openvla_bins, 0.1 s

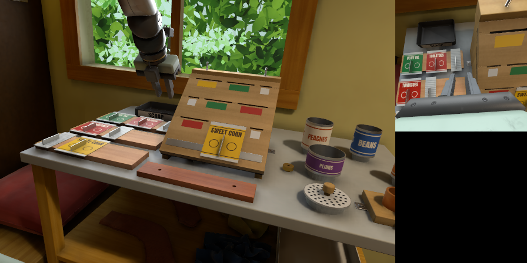R -96 -114 786, 11 63 77, 95 16 -27, 28. Base. Camera 326, 6 -94 -34

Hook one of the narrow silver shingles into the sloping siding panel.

125 132 146 121 127 130 64 128 128 128
